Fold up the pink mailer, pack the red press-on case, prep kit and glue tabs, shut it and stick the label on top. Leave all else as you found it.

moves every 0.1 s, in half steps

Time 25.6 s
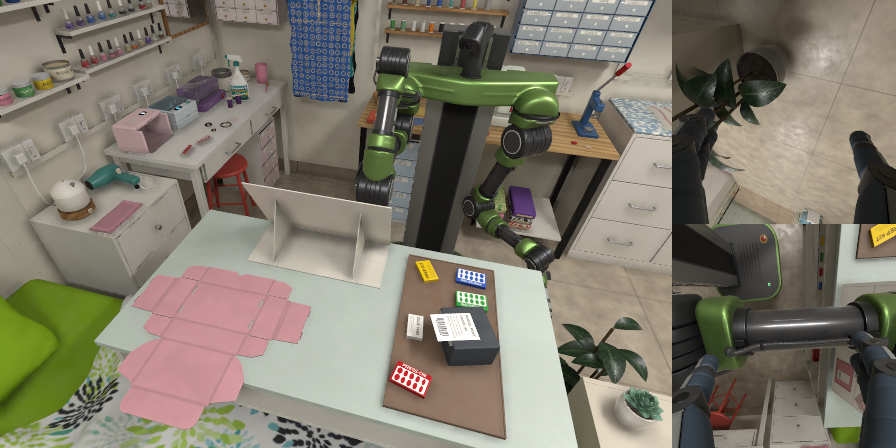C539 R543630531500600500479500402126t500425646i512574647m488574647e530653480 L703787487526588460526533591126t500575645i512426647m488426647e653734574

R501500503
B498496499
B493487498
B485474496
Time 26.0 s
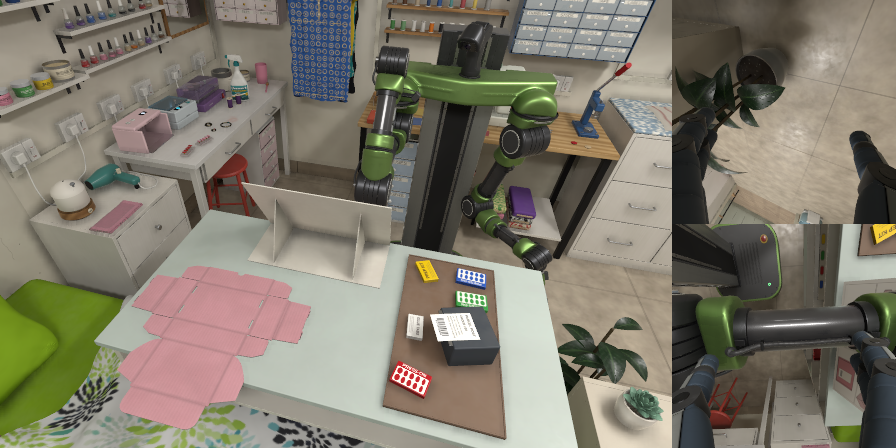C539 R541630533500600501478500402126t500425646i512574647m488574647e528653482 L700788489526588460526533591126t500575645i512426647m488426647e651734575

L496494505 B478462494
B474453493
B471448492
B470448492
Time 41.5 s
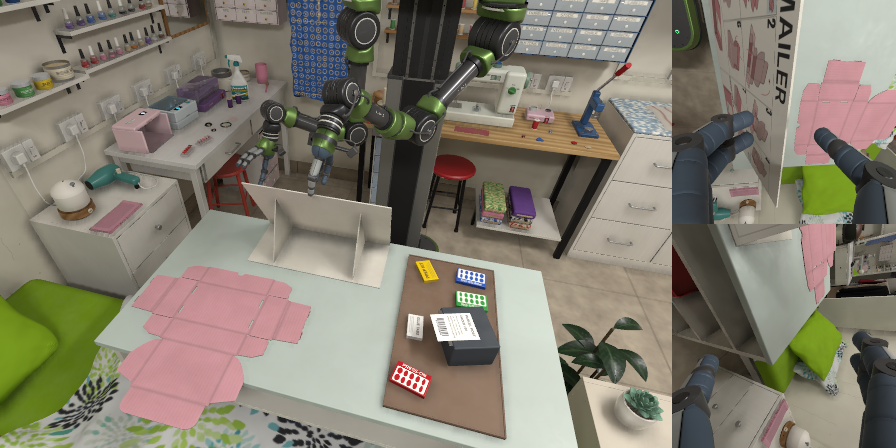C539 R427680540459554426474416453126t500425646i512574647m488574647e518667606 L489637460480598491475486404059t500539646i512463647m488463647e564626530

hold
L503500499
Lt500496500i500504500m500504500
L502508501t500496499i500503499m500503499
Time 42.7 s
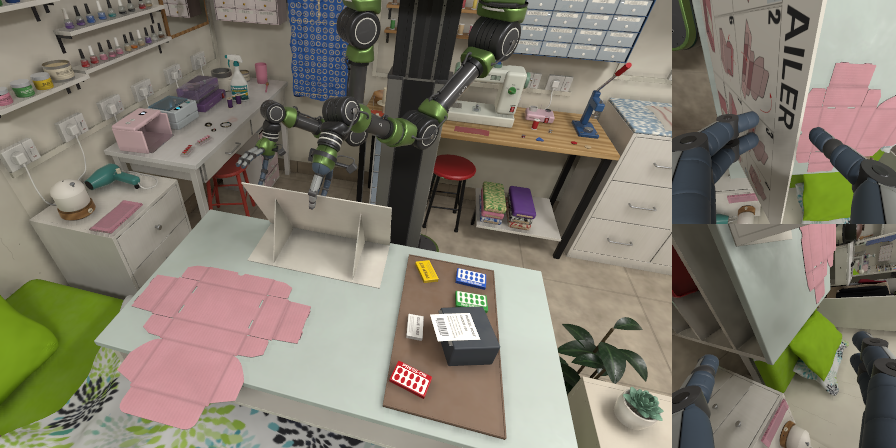C539 R427680540459554426474416453126t500425646i512574647m488574647e518667606 L489649460480598491475486404049t500534645i512467647m488467647e567630532

hold
hold
hold
L503498503
L505496504
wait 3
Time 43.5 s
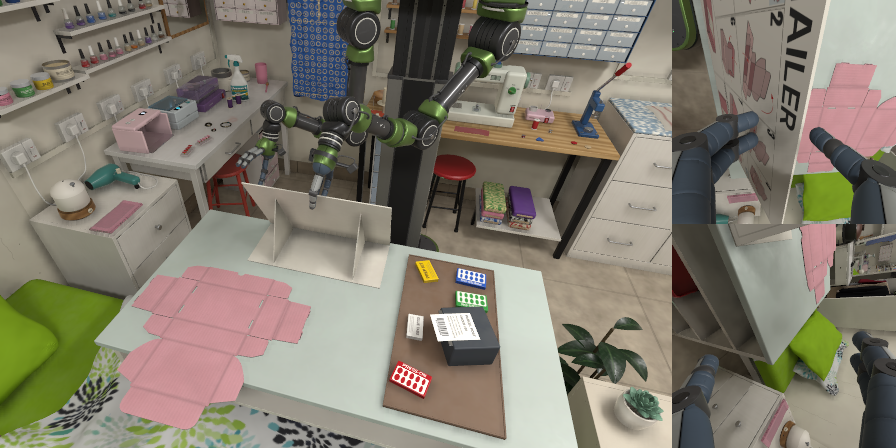C539 R427680540459554426474416453126t500425646i512574647m488574647e518667606 L489648461480598491475486404050t500534645i512467647m488467647e567631532

Lt500496500i500504500m500504500
Lt500495500i500505500m500505500
Lt500495500i500505500m500505500
Lt500495500i500505500m500505500
Lt500495500i500505500m500505500
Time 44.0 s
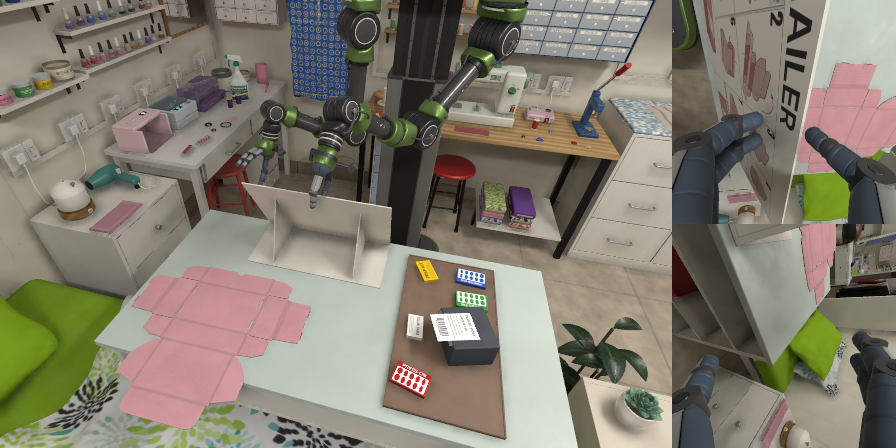C539 R427680540459554426474416453126t500425646i512574647m488574647e518667606 L489648461480598491475486404039t500529645i512472647m488472647e567630532

Lt500495500i500505500m500505500
Lt500495500i500505500m500505500
Lt500495500i500505500m500505500
Lt500495500i500505500m500505500
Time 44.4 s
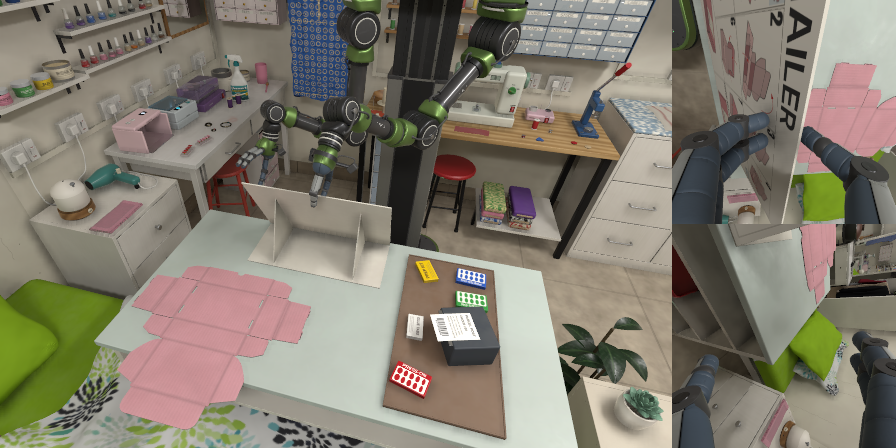C539 R427680540459554426474416453126t500425646i512574647m488574647e518667606 L489648461480598491475486404028t500523645i512478647m488478647e567630532

Lt500495500i500505500m500505500
Lt500495500i500505500m500505500
Lt500495500i500505500m500505500
Lt500495500i500505500m500505500
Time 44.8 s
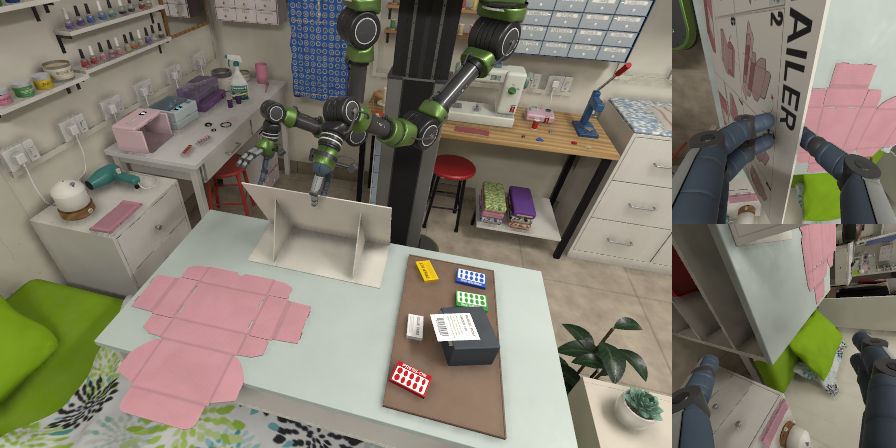C539 R427680540459554426474416453126t500425646i512574647m488574647e518667606 L489648461480598491475486404016t500517645i512483647m488484647e567630532

Lt500495500i500500499m500505500
Lt500495500i500499500m500505500
Lt500495500m500505500
Lt500495500i500499500m500501500
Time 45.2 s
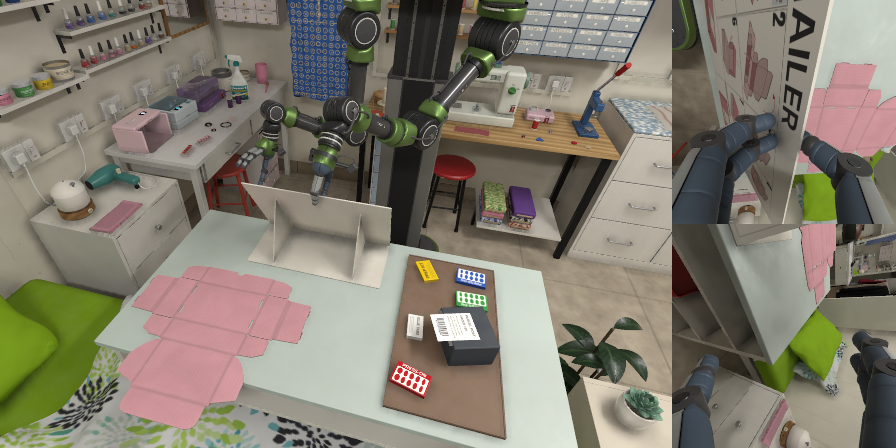C539 R427680540459554426474416453126t500425646i512574647m488574647e518667606 L489648461480598491475486404009t500511646i512483647m488488647e567630532

Lt500497498i500503499m500504498
Lt500489494i500510496m500511495
Lt500483490i500515494m500517492
L504498501499498502500t500482490i500515494m500519492
hold
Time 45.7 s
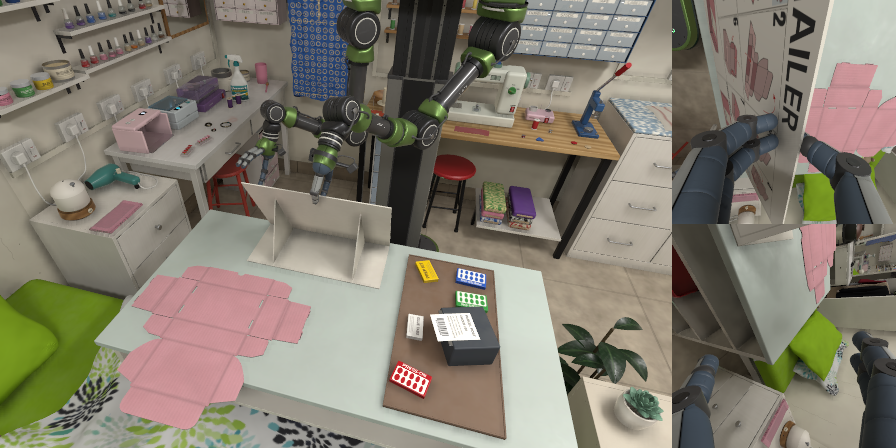C539 R427680540459554426474416453126t500425646i512574647m488574647e518667606 L489648461480598492475487404005t500509644i512485646m488488647e567630532

Lm500518492
hold
hold
hold
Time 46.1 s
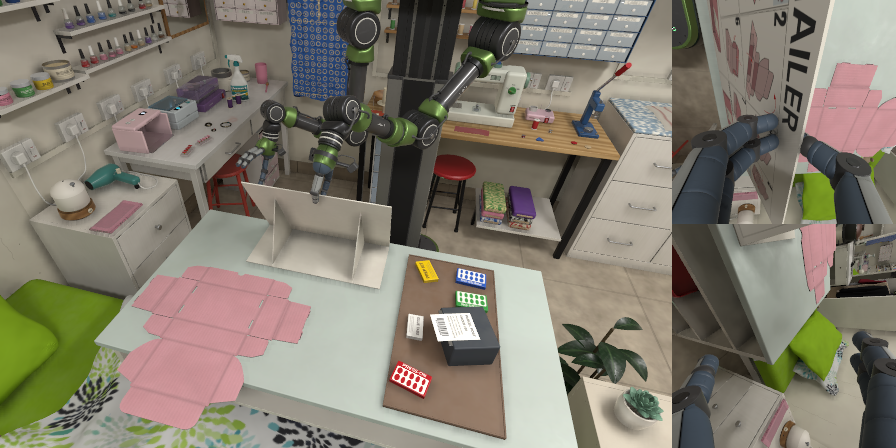C539 R427680540459554426474416453126t500425646i512574647m488574647e518667606 L489648461480598492476487404004t500509644i512486646m488488646e567630531

hold
L503484503
L503466505
L502442507
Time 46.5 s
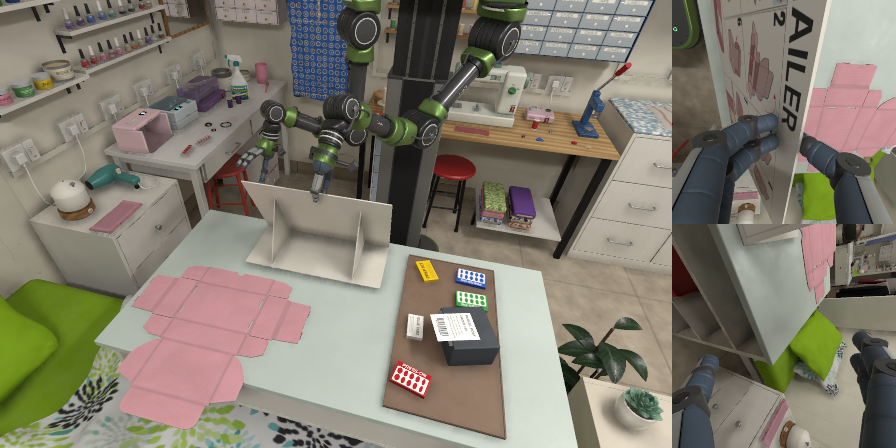C539 R427680540459554426474416453126t500425646i512574647m488574647e518667606 L489646461480598492476487404003t500508643i512487645m488489646e567629531

L505424512
L507406519
L509392526t500486493m500516492
L511382531
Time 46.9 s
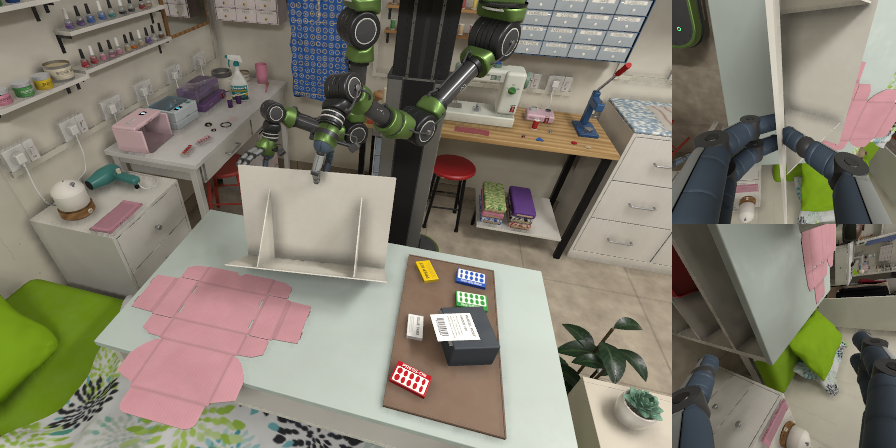C539 R426680540459554426474416453126t500425646i512574647m488574647e518667606 L490632463479597491476486404000t500504642i512488645m488491646e564625530

L511380533t500489495i500513495
L511382533
L511390531
L510420522
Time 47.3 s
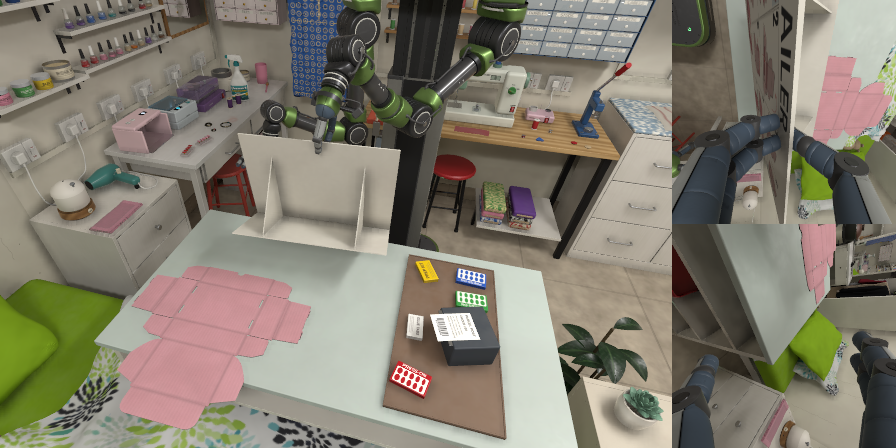C539 R426680540459554426474416453126t500425646i512574647m488574647e518667606 L491612468479597491476486404000t500507643i512489645m488491646e559618529

L506456513
Lt500485492i500511495m500515493
hold
hold
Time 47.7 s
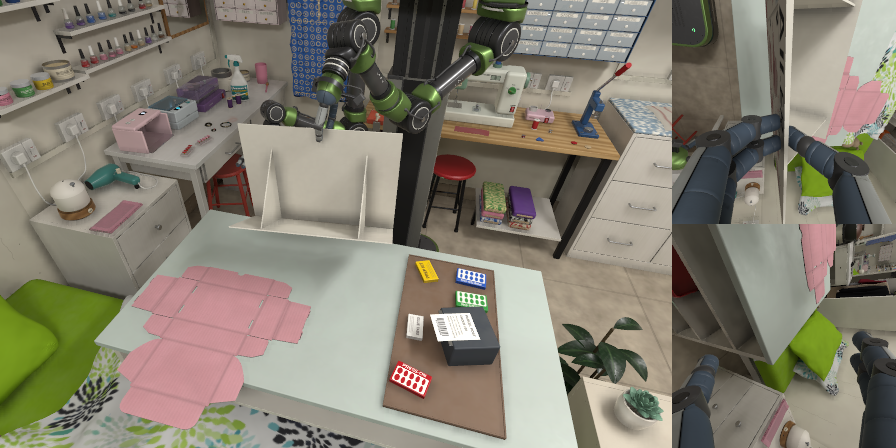C539 R427680540459554426474416453126t500425646i512574647m488574647e518667606 L491607470479597491476486404000t500506643i512489645m488492645e558615528

hold
L543498482500488500500
L582498459500474500500
L616498440500462500500
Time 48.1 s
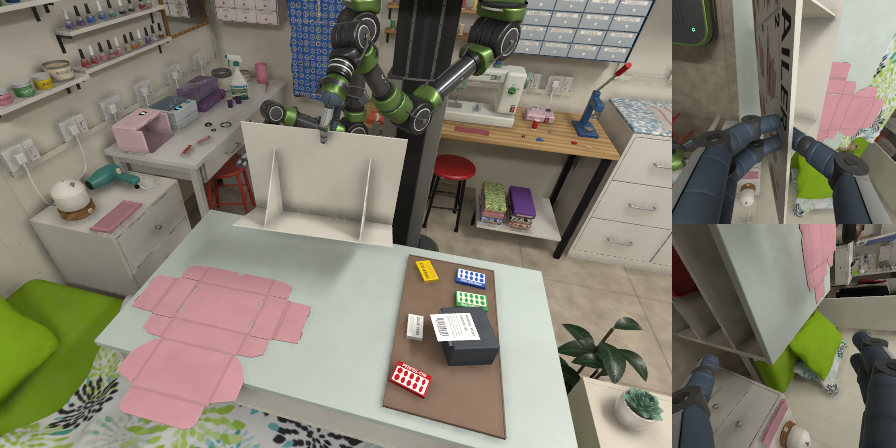C539 R426680541459554426474416453126t500425646i512574647m488574647e518667606 L496607467480597490481486403000t500506643i512489645m488492645e560616527

L624496434500458500500
L626496435500458500500
L623496436498458499500
L621496438498458499500
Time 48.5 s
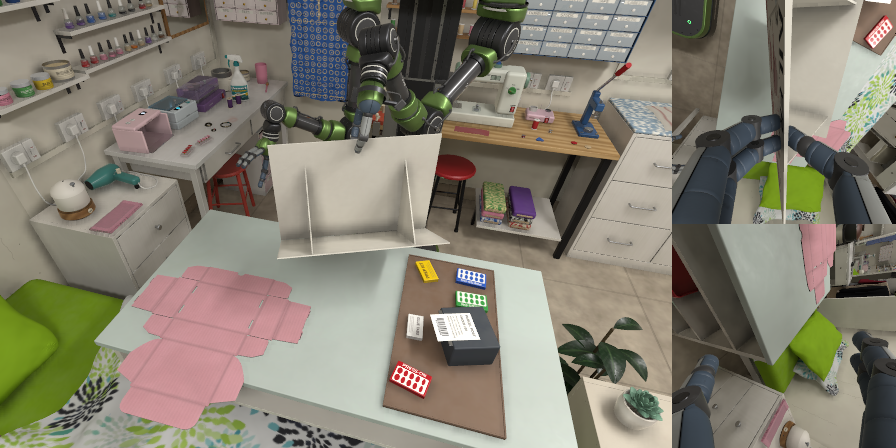C539 R427680540459554426474416453126t500425646i512574647m488574647e518667606 L518607455483597486506486401000t500506643i512490645m488492645e567620521

L620498440500458500500
L621498438500458500500
L623496436501458498500
L623496436501460498500
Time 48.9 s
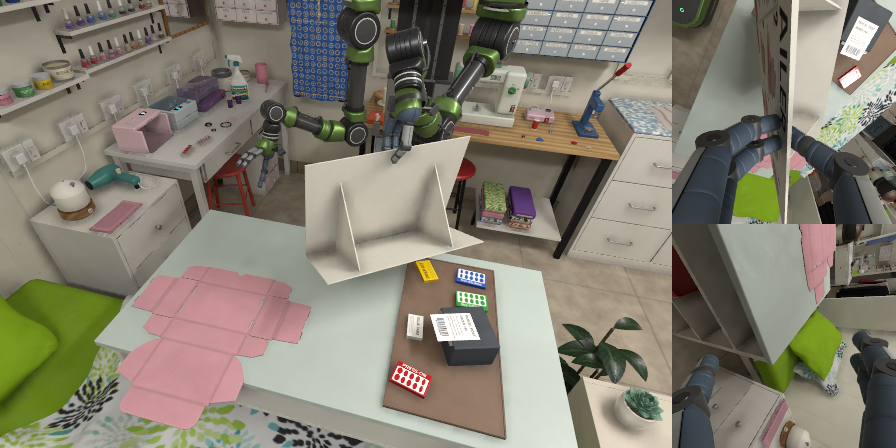C539 R427680540459554426474416453126t500425646i512574647m488574647e518667606 L538607444487597482531487406000t500506643i512489645m488492645e575621515

L621496438499460497500
L621496438498458499500
L621496438498458499500
L623496438500458500500
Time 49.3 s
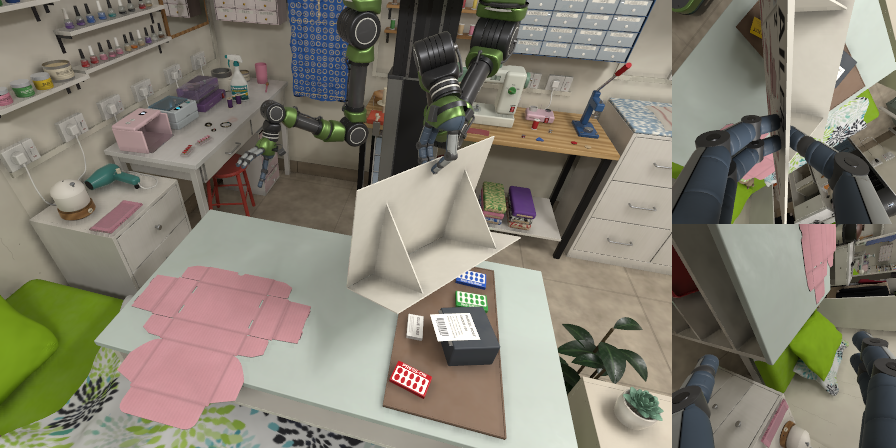C539 R427680540459554426474416453126t500425646i512574647m488574647e518667606 L559607433492597479553487416000t500506643i512489645m488492645e583620508

L623498438500458500500
L621496436500458500500
L621496436498458499500
L621496438499460497500
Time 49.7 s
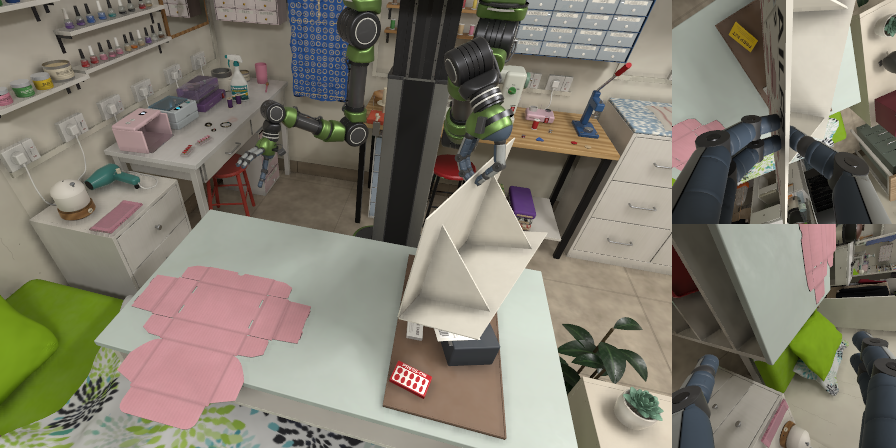C539 R427680540459554426474416453126t500425646i512574647m488574647e518667606 L579607421497598478572487432000t500506643i512489645m488492645e593616501

L621496438499460497500t500486493i500512495
L621496438500460500500
L621496438500458500500
L621496438498458499500
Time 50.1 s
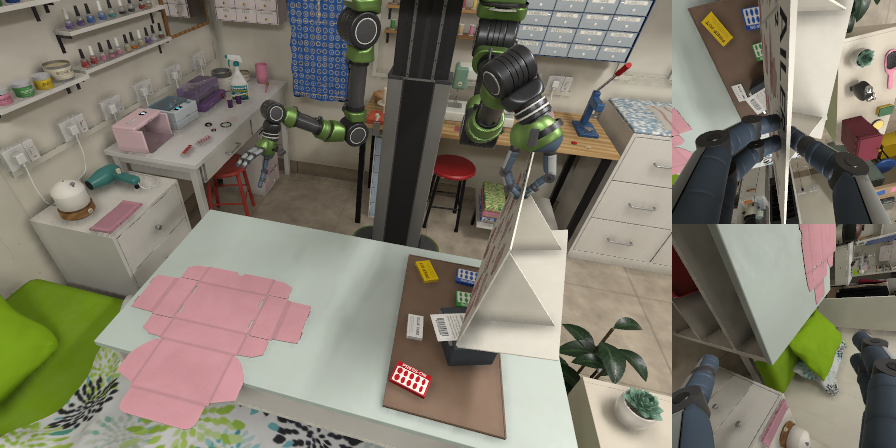C539 R427680540459554426474416453126t500425646i512574647m488574647e518667606 L600607410502598479586487451000t500506643i512490645m488492645e602610495

L613496442498460499500
L582496461498472499500
L542496482
hold
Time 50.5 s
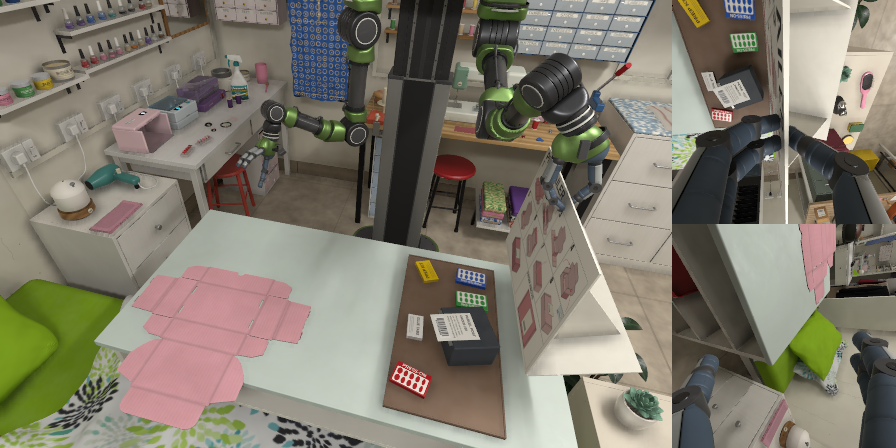C539 R427680540459554426474416453126t500425646i512574647m488574647e518667606 L616607402506598479594487468000t500506643i512489645m488493645e609603490

hold
L499496504
hold
hold
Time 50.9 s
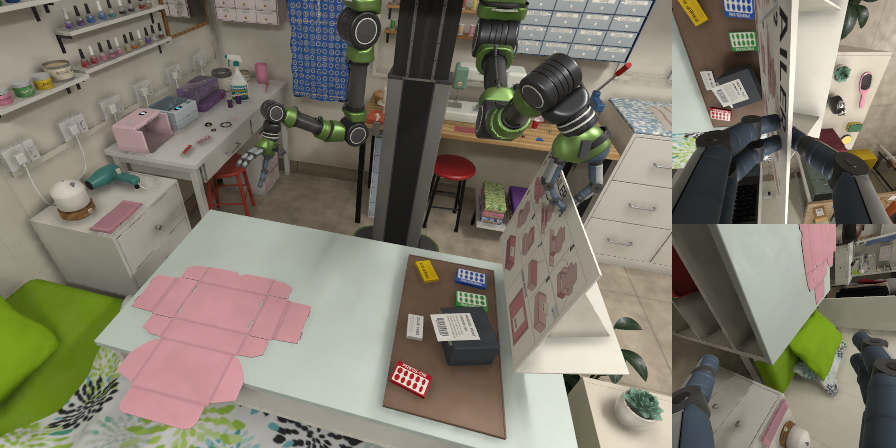C539 R427680540459554426474416453126t500425646i512574647m488574647e518667606 L615607402507598479594487468000t500507644i512490645m488493645e609603490

L501538503
L501578503
L501610504
L501614503
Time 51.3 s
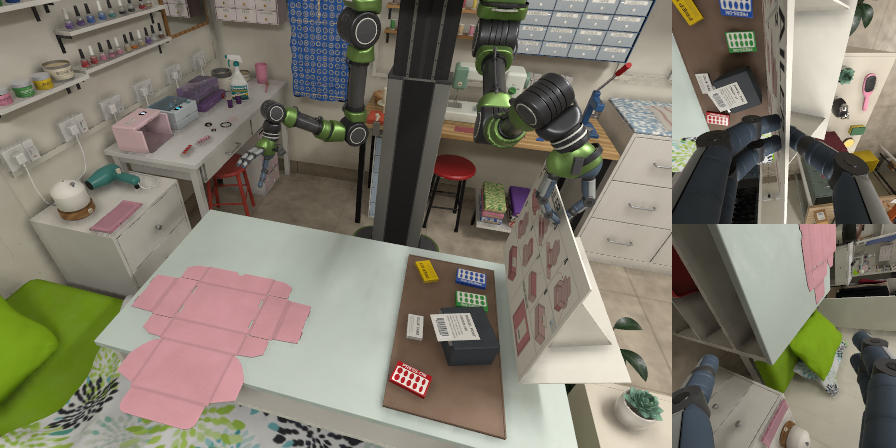C539 R427680540459554426474416453126t500425646i512574647m488574647e518667606 L615618402507598479594487468000t500506643i512490645m488493645e609609493

L501606503
L501592504
L501574504
L501556504
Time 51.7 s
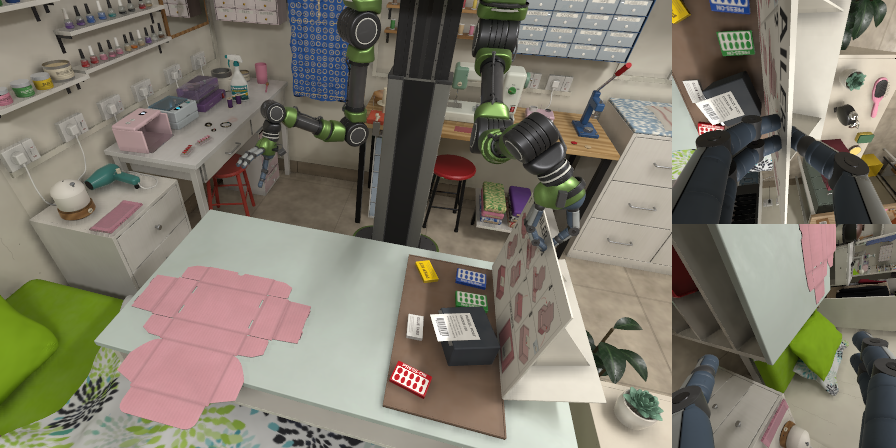C539 R427680540459554426474416453126t500425646i512574647m488574647e518667606 L615635402506598479594487468000t500507643i512490645m488493645e610619497

L501534503
hold
hold
L501512503
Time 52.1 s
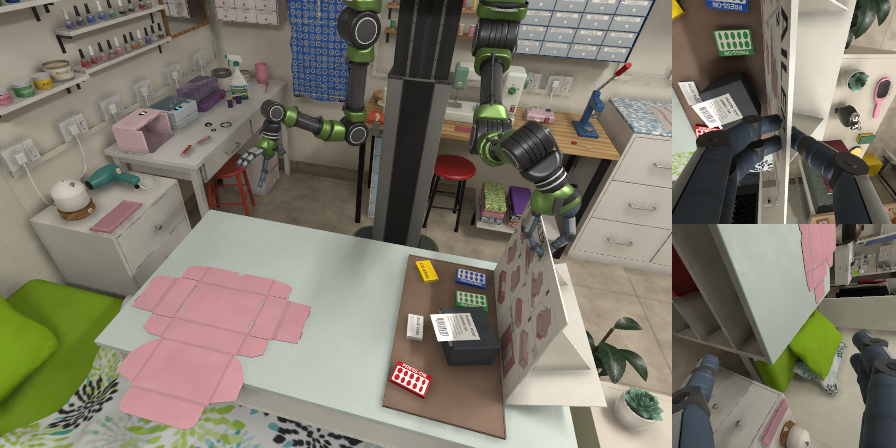C539 R427680541459553426474415453126t500425646i512574647m488574647e518667606 L615638402507597478594486468000t500507643i512490644m488493645e610620498

hold
hold
L529516495t500490496i500508497m500510496
L557520487t500493497i500505498m500508497
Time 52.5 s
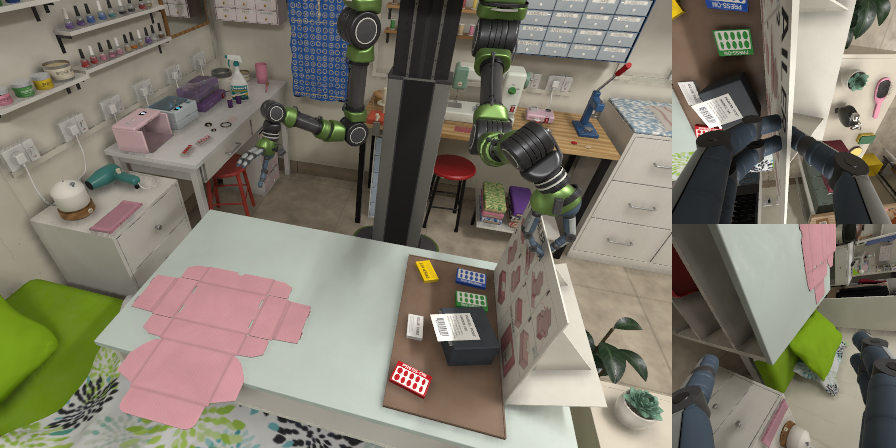C539 R427680541459553426474416453126t500425646i512574647m488574647e518667606 L616638402507597478594486468000t500507644i512490644m488493645e611620498

L579524481t500495499i500504499m500506498
L586526479t500495499i500501500m500504499
L584528479t500495498m500501500
L582528480i500499501m500500501
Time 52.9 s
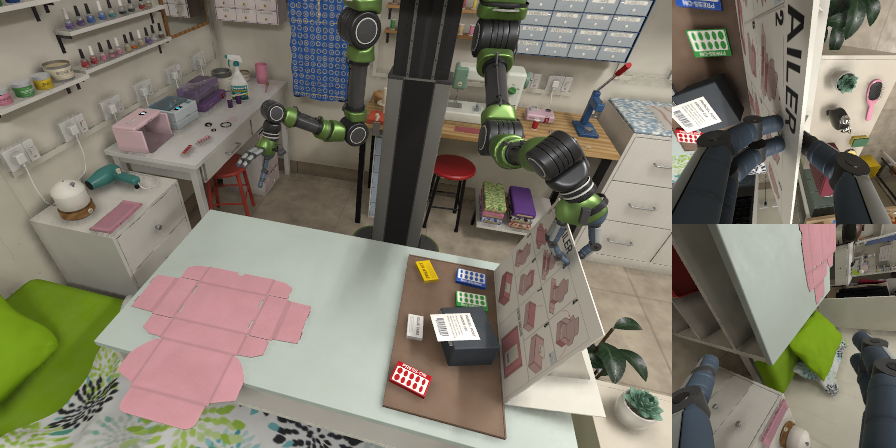C539 R427680540459553426474416453126t500425646i512574647m488574647e518667606 L630642398507598479594487468000t500510646i512491644m488495644e618619496

L575528482t500495498m500500501
L566526485m500500501
L557522487
L547518490i500501500
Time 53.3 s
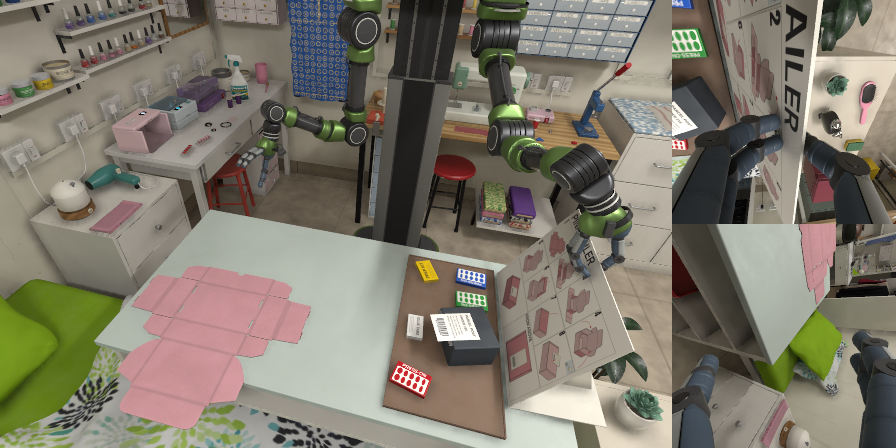C539 R427680540459554426474416453126t500425646i512574647m488574647e518667606 L642647395506598479594487468003t500511646i512488645m488492646e624618495

L529510495t500495498m500501499
hold
hold
hold
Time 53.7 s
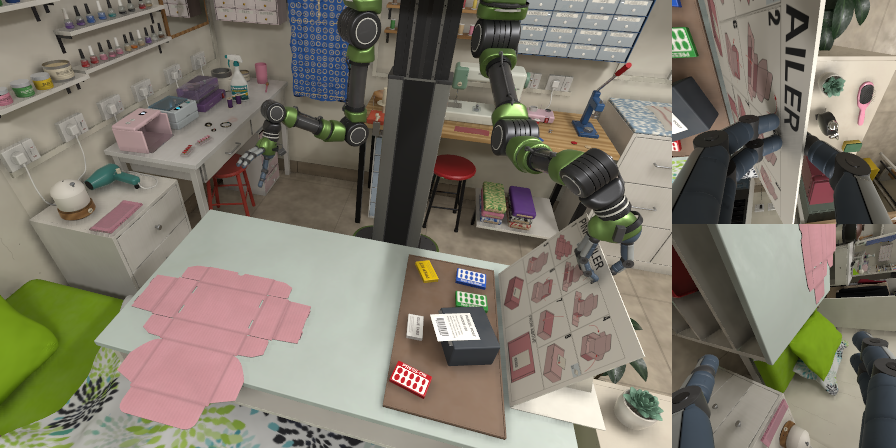C539 R427680540459553426474416453126t500425646i512574647m488574647e518667606 L645648394506598479594488468005t500511646i512487646m488492646e626617495

Lm500501500
hold
L501502503t500497499i500501500
Lt500501500i500501500m500501500
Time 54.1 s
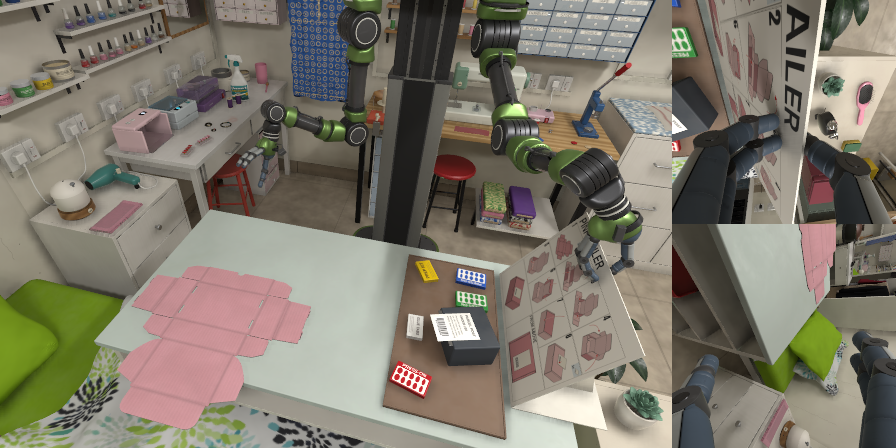C539 R427680540459553426474416453126t500425646i512574647m488574647e518667606 L645648394506598479594487468005t500511646i512487646m488491646e626617495

Lt500502500i500498500m500499500
Lt500503500i500497500m500497500
Lt500503500i500495500m500495500
Lt500509499i500491500m500491500
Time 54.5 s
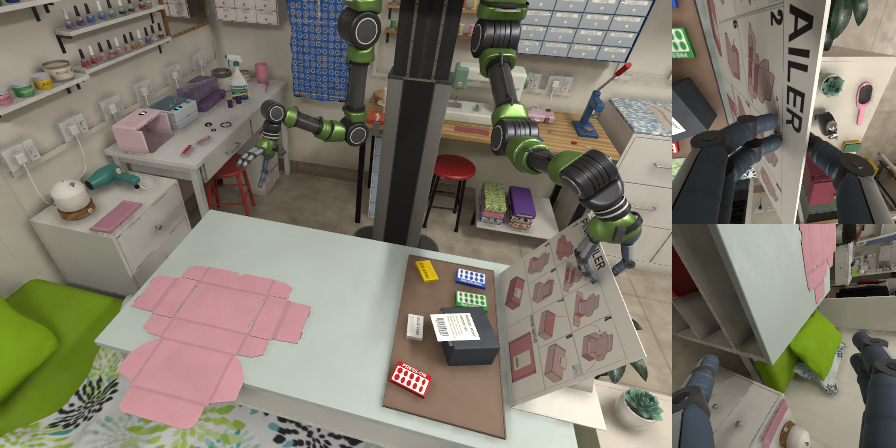C539 R427680540459554426474416453126t500425646i512574647m488574647e518667606 L646648394506598479594487468011t500515646i512485646m488489646e626618495

Lt500518499i500483501m500483501
Lt500524498i500482501m500480501
Lt500521498i500488501
Lt500509499i500496500
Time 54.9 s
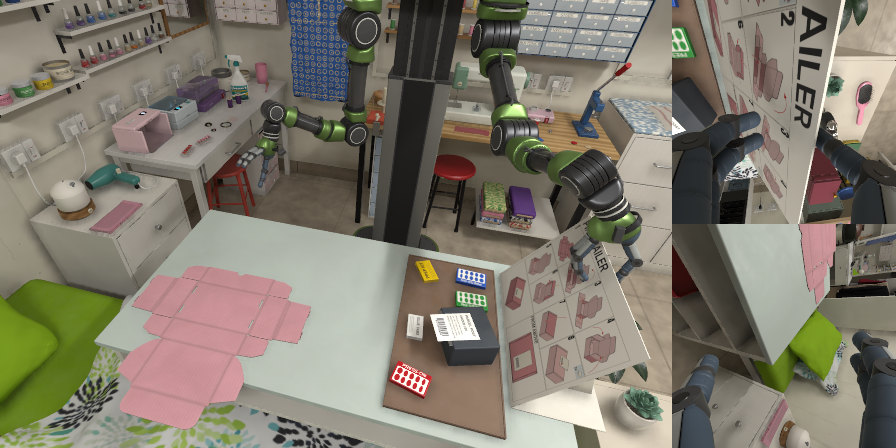C539 R427680540459553426474416453126t500425646i512574647m488574647e518667606 L646648394507598479594487468052t500538645i512467647m488471647e626618495

Lt500498500
Lt500494501
Lt500495501
hold
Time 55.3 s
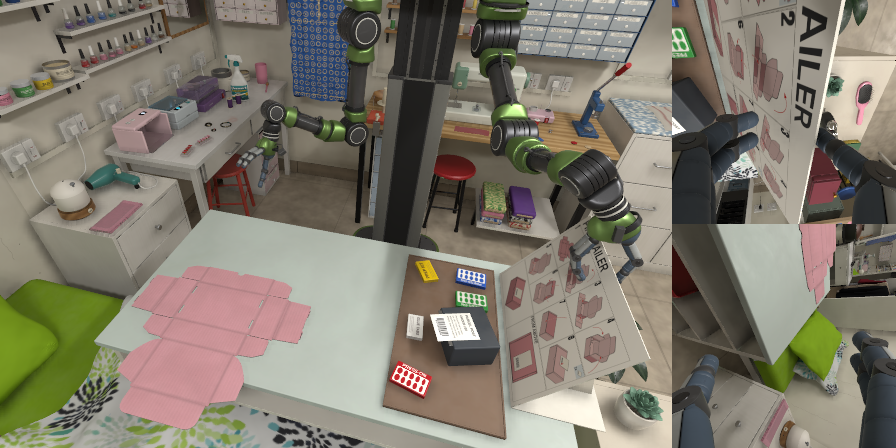C539 R427680540459554426474416453126t500425646i512574647m488574647e518667606 L646648394507598479594487468051t500535645i512467647m488467647e626618495

hold
Lt500499500
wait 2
L499492502
L499484502
L499472502
L501462504
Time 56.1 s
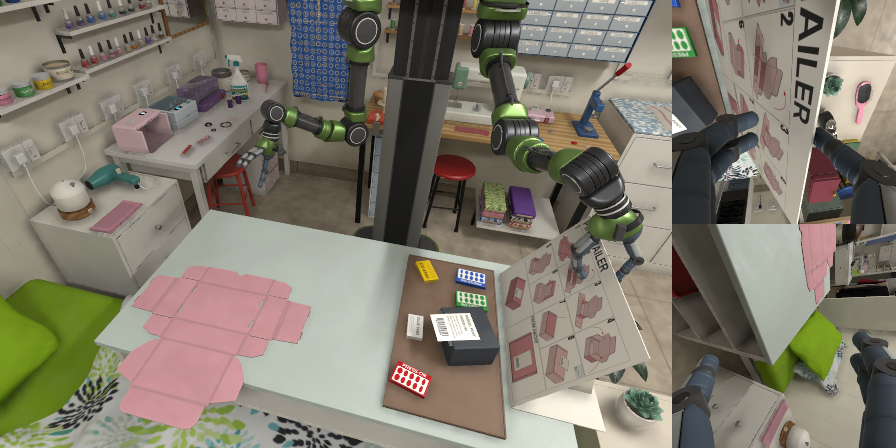C539 R427680540459554426474416453126t500425646i512574647m488574647e518667606 L645646394507598479594487468050t500534646i512467647m488467647e626617495

L501450504
L501440503
L499444502
L499464502
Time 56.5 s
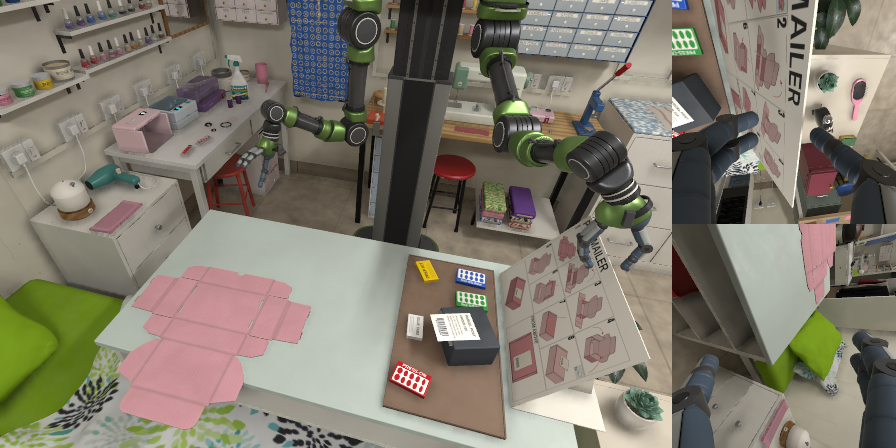C539 R427680540459553426474416453126t500425646i512574647m488574647e518667606 L645637394507597479594487468050t500534646i512467647m488467647e626614493

hold
hold
hold
L501498503
Rt500504499i500507497m500507497
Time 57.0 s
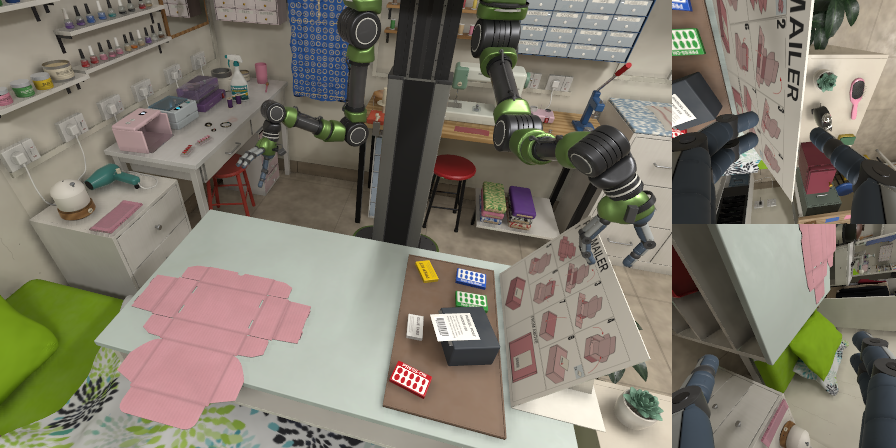C539 R427680540459554426474416453126t500425646i512574647m488574647e518667606 L645636394507598479594487468050t500534646i512467647m488467647e626613493

Rt500503499i500518490m500518490
Rt500505500i500520489m500520489
Rt500509500i500519487m500519487
Rt500509500i500515489m500515489
